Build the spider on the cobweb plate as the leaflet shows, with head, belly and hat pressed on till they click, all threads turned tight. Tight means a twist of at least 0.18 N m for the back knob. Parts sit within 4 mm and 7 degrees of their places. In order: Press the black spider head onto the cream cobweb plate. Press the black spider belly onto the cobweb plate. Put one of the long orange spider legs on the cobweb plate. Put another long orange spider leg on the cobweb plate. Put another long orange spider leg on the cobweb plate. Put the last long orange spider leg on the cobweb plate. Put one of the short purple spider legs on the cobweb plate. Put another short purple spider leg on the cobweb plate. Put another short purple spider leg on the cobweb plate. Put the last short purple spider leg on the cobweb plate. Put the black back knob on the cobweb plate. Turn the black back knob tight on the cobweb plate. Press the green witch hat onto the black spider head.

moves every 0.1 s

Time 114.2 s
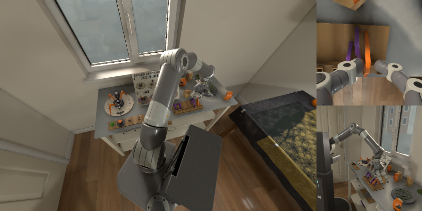C552 R591679412508600502596492527016t500480675i530625657m500519678r470623659e519561357 E437553

hold
hold
hold
Rt500504500m500495500
hold
Rm500495500
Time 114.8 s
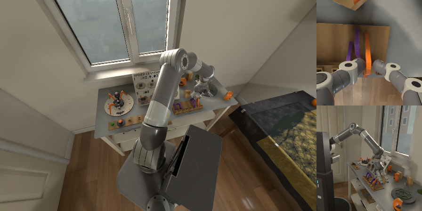C552 R591680412508600503596492527009t500482675i530625657m500515678r470623659e519561357 E437553

Rt500504500m500495500
Rt500504500m500495500
Rm500495500
Rt500504499i500499501m500492497r500501499
Rt500513494i500495504m500479489r500498501
R500501500500499500500t500521489i500493506m500467480r500495504
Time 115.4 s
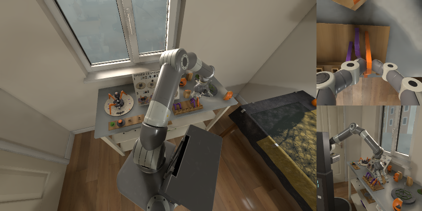C552 R591680412508600503596492527004t500485676i530624657m500512679r470622659e519561357 E437553

Rt500523487i500493506m500465478r500492506
Rt500524488i500492506m500464479r500494505
Ri500492506r500496503
Rt500523489i500492506r500498501
Ri500492505r500498501
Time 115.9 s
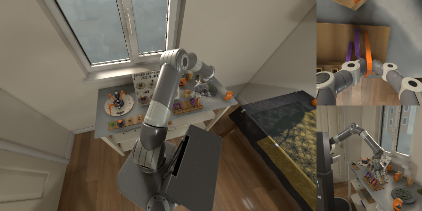C552 R591680412508600503596492528001t500486675i530613667m500511677r470610669e519561357 E437553

Ri500492505r500498501
R500497499r500495503
R500492499i500494503r500494503
R500483500
R499473500i500495502r500496502
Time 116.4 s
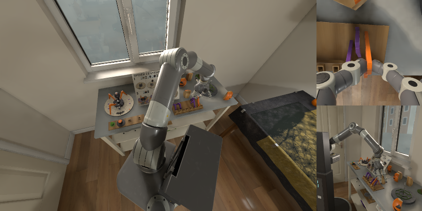C552 R592676412508600503596492528001t500486675i530601673m500511677r470603673e519560356 E437553

R496465500500498500500i500495502r500495502
R491458500499494500500
R481458500499488500500i500496502r500495502
R470463500499481501500r500496502
R458469500498473501500
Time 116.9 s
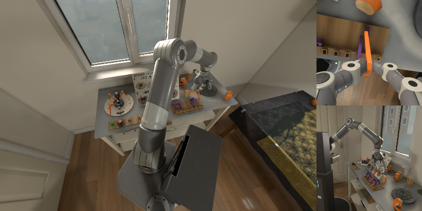C552 R583655412507600504589492545001t500486675i530596676m500511677r470597675e512547347 E437553

R449475500497466501500
R442481500497462501500
R440487499497461501500
R439491499497461501500
R438493499497460502500
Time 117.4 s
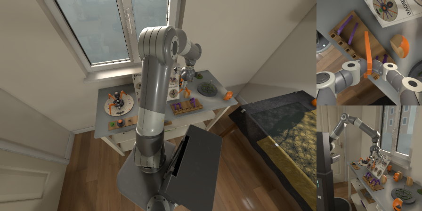C552 R552645412504600504538495592001t500486675i530595676m500511677r470595676e502535333 E437553

R439495498497460502500
R440496497498460501500
R440497497499460502500
R440498497498461502500
R441499497498461501500
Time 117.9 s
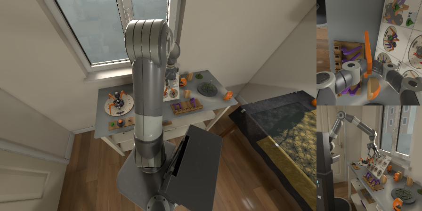C552 R518643410500600502462498592001t500486675i530595676m500511677r470595676e496529324 E437553

R441501496499461502500
R441500496499461502500
R442501495499461502500
R441503495499461502500
R442503495499461502500
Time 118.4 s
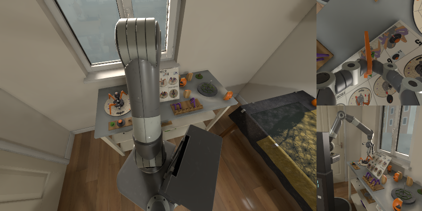C552 R485644407497600499408498539001t500486675i530595676m500511677r470595676e490528321 E437553

R443504495500461502500
R443506495500461503500e495504508
R443509494499461503500
R445511494500461503500
R446515494500463503500
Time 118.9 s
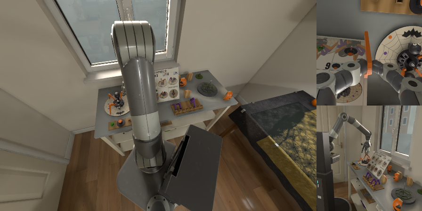C552 R453648404495600495407494464001t500486675i530595676m500511677r470595676e486531326 E437553

R451518494500466503500
R456522495500469503500
R463525496500473503500
R470528497500479502500
R478529498500485502500
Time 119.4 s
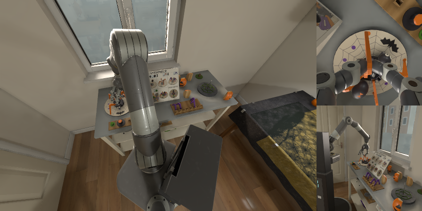C552 R430661401496600491441490420001t500486675i530595676m500511677r470595676e479539338 E437553

R485528498500490502500
R492525499501494501500
R497519499501497501500
R499512499
R500506500
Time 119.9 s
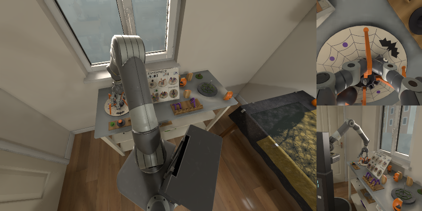C552 R425673400495599491451489413001t500486675i530595676m500511677r470595676e476544344 E437553

hold
hold
hold
R501501499
R501502498
R501502498499500499500
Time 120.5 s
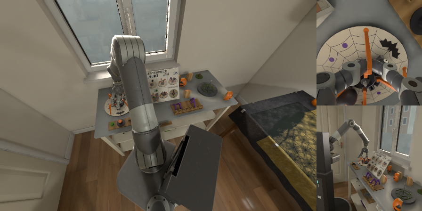C552 R426674400495599491451489414001t500486675i530595676m500511677r470595676e476545344 E437553

R501502499
hold
R500501500
hold
hold
hold
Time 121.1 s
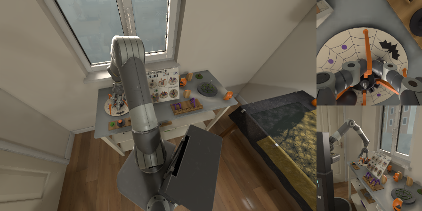C552 R426675400496599490451489414001t500486675i530595676m500511677r470595676e476545345 E437553

R500501499
R500501499500500501500
R500502500
R500502500
R500503500
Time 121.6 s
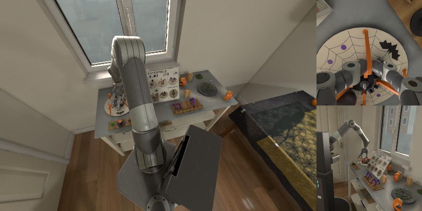C552 R426676400495599490451489414001t500486675i530595676m500511677r470595676e476545345 E437553

R500504500
R500506500
R500507500
R500506500
R500504500
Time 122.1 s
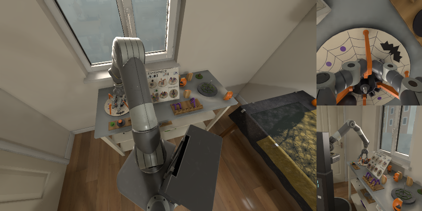C552 R426679400495599490451489414001t500486675i530595676m500511677r470595676e476547347 E437553

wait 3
Rt500512495m500481491
Rt500501500m500499500
Rt500498500m500501500
Rt500497500m500502500
R500501499t500496499m500503499
Rt500495500i500509496m500505500r500509496
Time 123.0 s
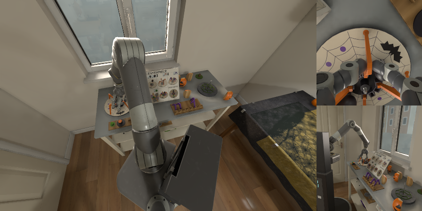C552 R426680400495599490451489414007t500483675i530595676m500514678r470595676e475547347 E437553

Rt500495500i500517491m500505500r500517491
Rt500497501i500519489r500519489
Ri500515490r500515490
Ri500512491r500512491
Ri500510491r500511491
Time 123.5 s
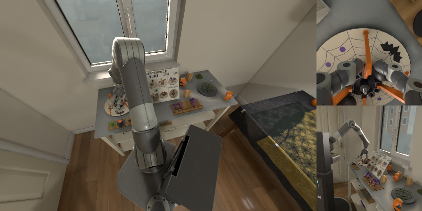C552 R426680400495599490451489414016t500479676i530616664m500519678r470616664e475547347 E437553

Ri500508493
hold
R500497500r500502498
R500492500
R503487500
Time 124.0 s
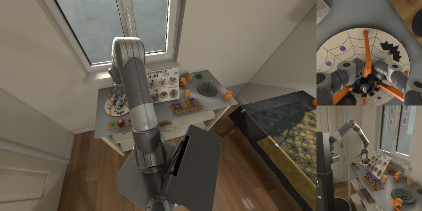C552 R426678400495599490451489414016t500479676i530624657m500519678r470624657e476546346 E437553

R509483500500501500500
R520483501500503499500
R533488501500505499500
R546493500500507499500
R556497501500509499500
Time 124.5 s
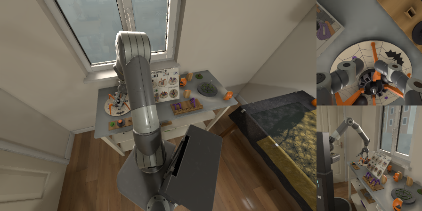C552 R440671400495599491444490417016t500479676i530624657m500519678r470624657e483540340 E437553

R562499501499509499500
R564501500499509498500
R565502500499510498500
R565503499499510498500
R565503500500510498500
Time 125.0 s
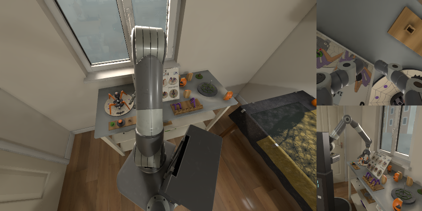C552 R476671400496599491430490429016t500479676i530624657m500519678r470624657e496536336 E437553

R565503500500510498500
R564503499499510499500
R565504498499510499500
R563504498499510498500
R558504498499509498500
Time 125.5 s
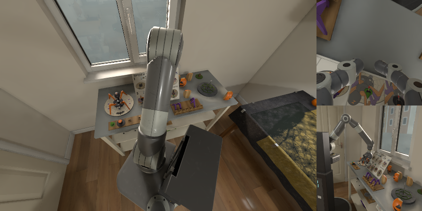C552 R509673400496599491418491443016t500479676i530624657m500519678r470624657e508537335 E437553

R551504499499508499500
R544504499499507499500
R536503499500505499500
R528502499500504499500
R520501499500503499500
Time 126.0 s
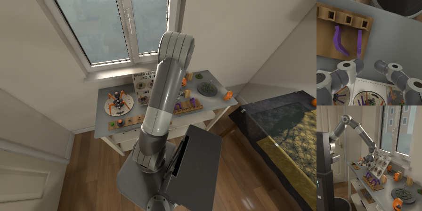C552 R535675399496599490411491455016t500479676i530624657m500519678r470624657e517540337 E437553

R513501500500502499500
R507501500
hold
hold
hold
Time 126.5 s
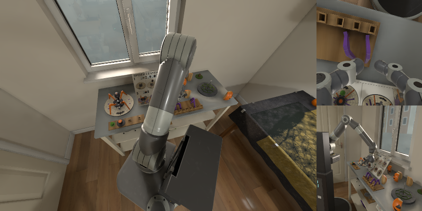C552 R539676399496599490410492457016t500479676i530624657m500519678r470624657e518541337 E437553

hold
R500502499
R499505499500501500500t500504499i500499501m500494498r500499501
R499508499t500502500i500501500m500498500r500501500
R499510499t500505499i500498502m500493498r500498502
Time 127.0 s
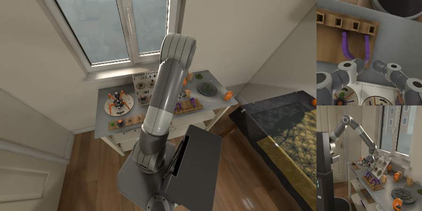C552 R539678399496599490410492457012t500481675i530624657m500516677r470625657e518542338 E437553

R499511499t500499500i500500499m500502501r500500499
R500510500t500500501m500502501
R500509500i500504496r500504496
R500508500i500505496r500503497
R500506500r500503497
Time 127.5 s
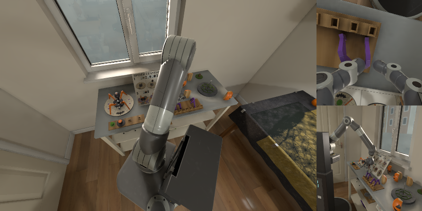C552 R538683399496599489410492458012t500481676i530621660m500517678r470621660e519544341 E437553

R500503500r500503497
Rr500503497
Rr500503497
R500500500
Rr500506494
Rt500505500m500496500
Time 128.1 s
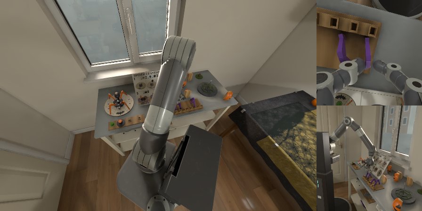C552 R538684399496599490410492457012t500481676i530625657m500517678r470617663e519544341 E437553

Rt500506500m500495500
Rt500506500m500495500
Rt500506500m500495500
Rt500509496i500498502m500486494r500504496
Rt500517491i500494505m500473486r500501499
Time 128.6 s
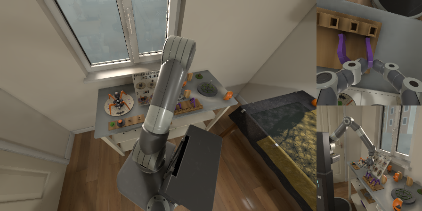C552 R538684399496599490410492457004t500486677i530625657m500514679r470619662e519544341 E437553

Rt500524486i500493506m500462477r500497502
Ri500492506m500464478r500495504
Rt500524487i500492506m500463478r500495504
Ri500492506r500497502
Ri500492505r500498501
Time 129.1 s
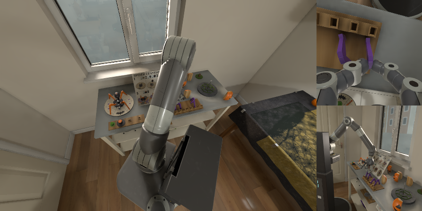C552 R538684399496599490410492457001t500488675i530614666m500512678r470610669e519544341 E437553

R500499500i500492505r500498501
R500495500i500492505r500497502
R500489500i500492505r500495503
R498480500i500492505
R494473499499499500500
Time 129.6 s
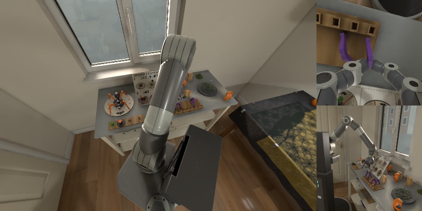C552 R538679399496599490410492457001t500488675i530601673m500512678r470605672e518542338 E437553

R481470499498496499500r500497501
R468471499498494499500
R454474498498491499500r500497501
R444478497497489499500r500495502
R439481499497487499500
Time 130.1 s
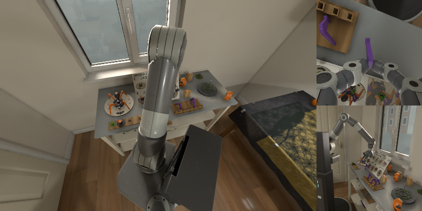C552 R518664398500599486416492446001t500488675i530598675m500512678r470600674e507534331 E437553

R437484499497487499500r500495502
R437487499497487498500
R437489500497486498500
R436490502497486498500
R436491502497487498500
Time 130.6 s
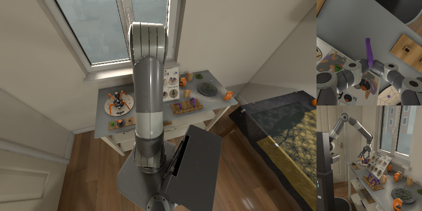C552 R483657397508598482433492426001t500488675i530598675m500512678r470595676e494532330 E437553

R436493503497486498500
R436494504498486498500
R436496505498486498500
R435497505498486498500
R435500506498486498500
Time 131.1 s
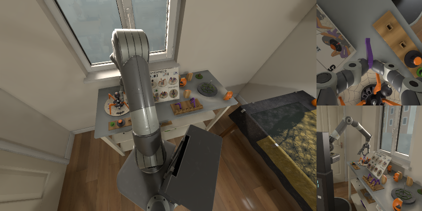C552 R447654400517597481455491411001t500488675i530598675m500512678r470595676e479539338 E437553

R436502508499486498500
R437506509499486497500
R437510509499486497500
R438515510499486498500
R441518511500487498500
